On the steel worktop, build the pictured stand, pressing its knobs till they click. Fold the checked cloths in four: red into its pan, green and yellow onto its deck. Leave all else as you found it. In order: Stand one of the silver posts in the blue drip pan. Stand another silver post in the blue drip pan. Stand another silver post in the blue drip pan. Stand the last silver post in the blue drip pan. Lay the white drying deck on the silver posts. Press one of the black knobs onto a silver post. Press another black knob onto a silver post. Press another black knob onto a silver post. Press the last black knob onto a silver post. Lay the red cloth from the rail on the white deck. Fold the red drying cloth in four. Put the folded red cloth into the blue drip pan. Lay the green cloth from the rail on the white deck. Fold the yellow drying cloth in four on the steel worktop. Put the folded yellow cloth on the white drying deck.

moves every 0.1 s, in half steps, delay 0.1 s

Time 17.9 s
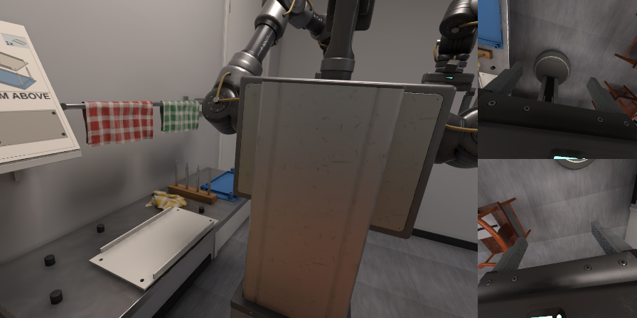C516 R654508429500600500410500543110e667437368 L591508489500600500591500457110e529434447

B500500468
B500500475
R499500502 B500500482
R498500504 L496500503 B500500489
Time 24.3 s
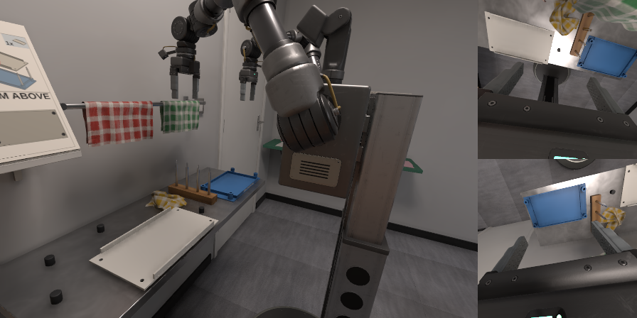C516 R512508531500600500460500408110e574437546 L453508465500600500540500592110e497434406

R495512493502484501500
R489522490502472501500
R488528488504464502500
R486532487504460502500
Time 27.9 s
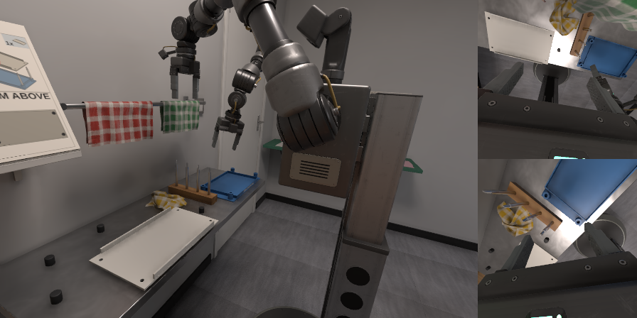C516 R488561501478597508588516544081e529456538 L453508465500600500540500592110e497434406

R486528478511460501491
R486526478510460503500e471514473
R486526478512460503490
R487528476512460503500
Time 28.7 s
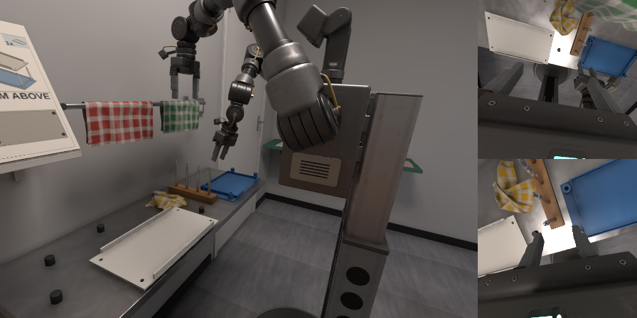C516 R482572492471595510551506586042e517463528 L453508465500600500540500592110e497433406

R488526479510462503500
R489522481508468502500
R492516485508476502500
R495508491504486502500e494504488
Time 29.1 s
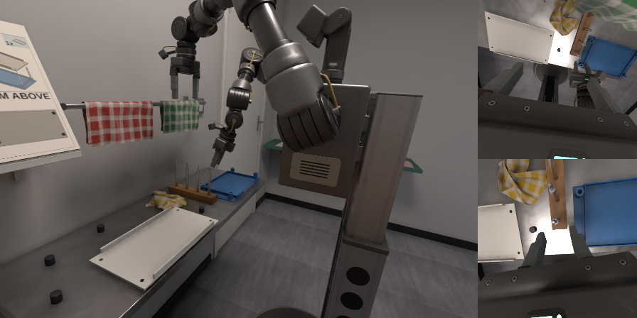C516 R480577488468594509528501596040e512468525 L453508465500600500540500592110e497433406

R499502497
hold
hold
hold
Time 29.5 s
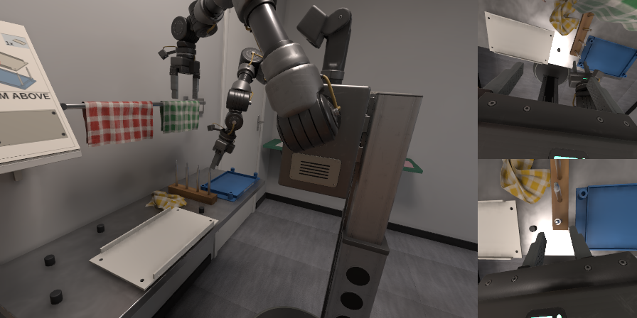C516 R480578487467594508524500597040e512468524 L453508465500600500540500592110e497434406

R497508501
R495518502500500500497
R489534504
R486544506500500500496
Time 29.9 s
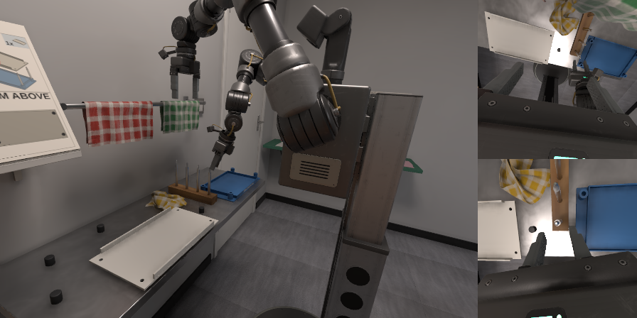C516 R479580488467594508524500597037e511470524 L453508465500600500540500592110e497434406

R481554507e477558511
R481556507e479568516
R481554507e482568518
R484550506500500500500
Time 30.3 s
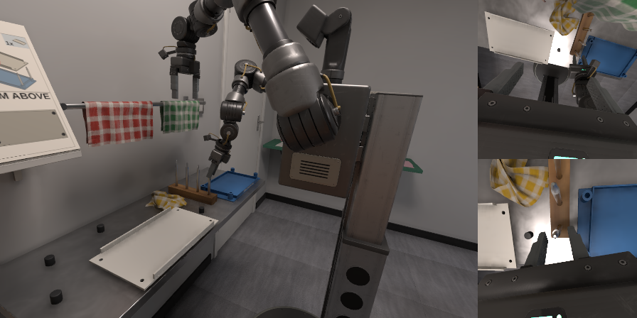C516 R475591489467594508524500597035e507480526 L453508465500600500540500592110e497433406

R488538506
R492526503
R496514500
hold
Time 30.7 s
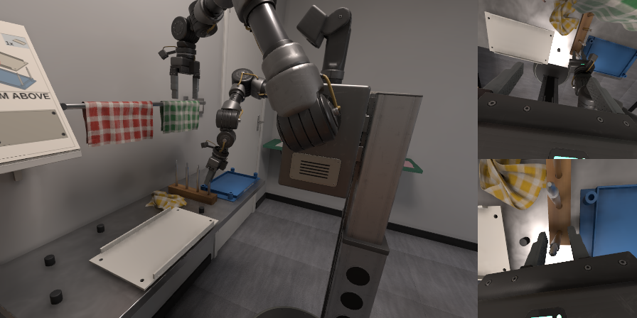C516 R473598490467594508524500597035e505489528 L453508465500600500540500592110e497434406

hold
hold
R502498501500500500465
hold
R500500500
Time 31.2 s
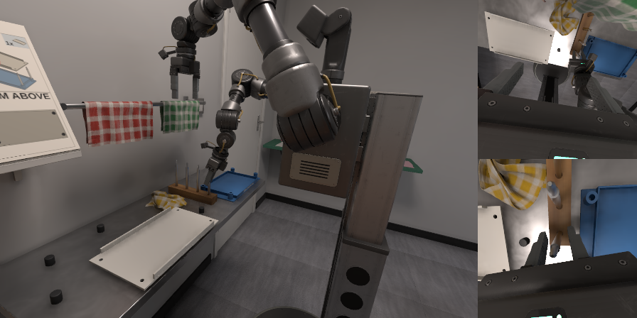C516 R473598490467594508524500597027e505490528 L453508465500600500540500592110e497434406

hold
hold
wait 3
R500494500
R500486500
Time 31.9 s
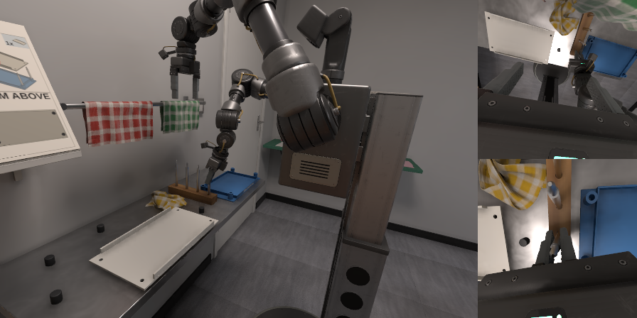C516 R473598490467594508524500597011e505490528 L453508465500600500540500592110e497434406

R500472500
R500462500
R498454499
R500452500
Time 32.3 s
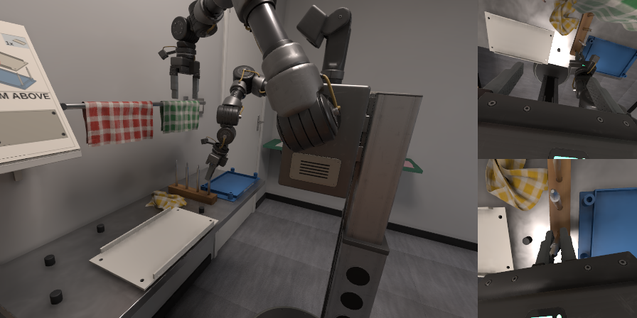C516 R473592490467594508524500597011e506486528 L453508465500600500540500592110e497434406

R502454510
R508460524e526462519
R518472551e536470544
R524480574
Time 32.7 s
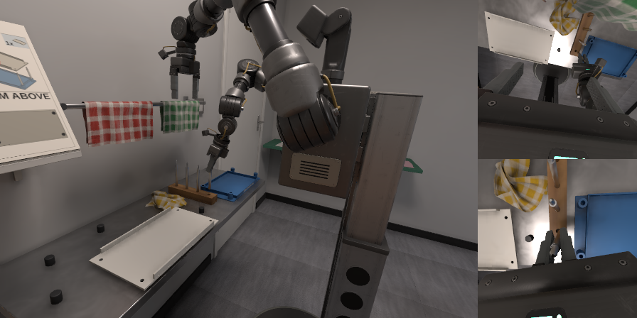C516 R474584493467594508524500597011e510479530 L453508465500600500540500592110e497434406

R531486593e562504597
R534490601e573518606
R534494605
R534494605e588526598
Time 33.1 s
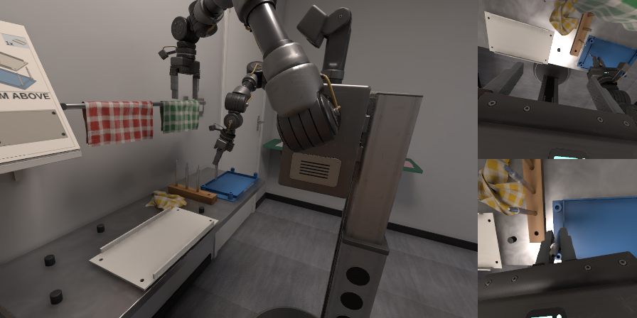C516 R480581511467594508524500597011e521478547 L453508466500600500540500592110e497434406

R532492604e594532592
R531494601
R526498603
R525502605e596538564
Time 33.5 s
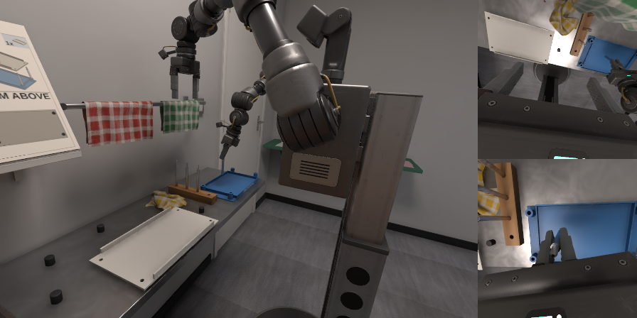C516 R486580531467594508524500597011e540483565 L453508465500600500540500592110e497434406

R522502606e595544557
R524502607e591536546
R522500606e582522533
R523500604
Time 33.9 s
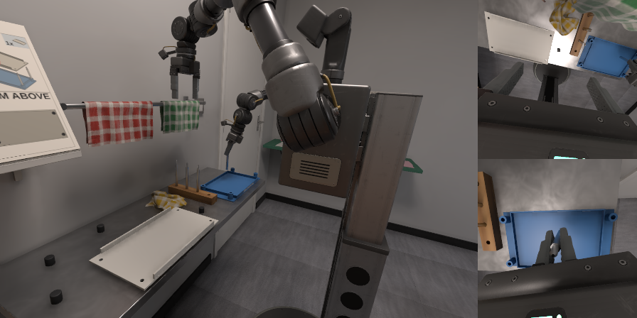C516 R490581552467594508524500597011e558491577 L453508466500600500540500592110e497433406

R522500606e571532523
R522502606e562536519
R522504602e549528513
R520508592e540516508
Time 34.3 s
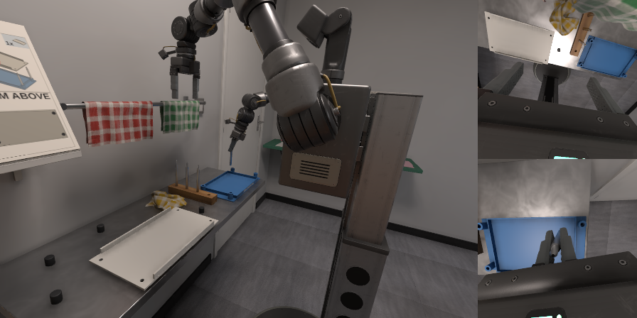C516 R495581573467594508524500597011e573496582 L453508465500600500540500592110e497433406

R515514570
R511522545
R505522522
R501518507
